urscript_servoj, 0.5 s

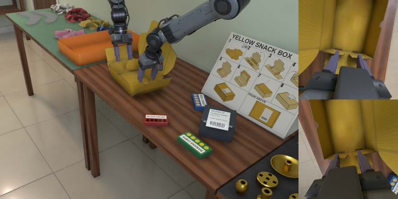R joints 32 43 -110 110 -17 -41 37, 141 -102 82, 1 30 -95, 99 -10 -3, 56. L joints 28 48 -97 108 -29 -35 24, 166 131 81, -5 -30 -95, -99 11 2, 56. Torso joints 633. Base. Camera -537 -1030 666, 51 68 -52, 81 -58 4
servoj([0.5665, 0.7592, -1.9161, 1.9142, -0.2918, -0.7219, 0.6393]) # right
rq_move(104) # right
servoj([0.4819, 0.8351, -1.6871, 1.8795, -0.4985, -0.6154, 0.4130]) # left
rq_move(103) # left
set_torso([0.633])
set_base([0.000, 0.000, 0.0000])

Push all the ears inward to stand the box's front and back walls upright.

servoj([0.5704, 0.7207, -1.8821, 1.8580, -0.3964, -0.6762, 0.7132]) # right
rq_move(164) # right
servoj([0.4799, 0.7967, -1.6814, 1.8443, -0.5234, -0.6328, 0.4400]) # left
rq_move(155) # left
set_torso([0.632])
set_base([0.000, 0.000, -0.0001])
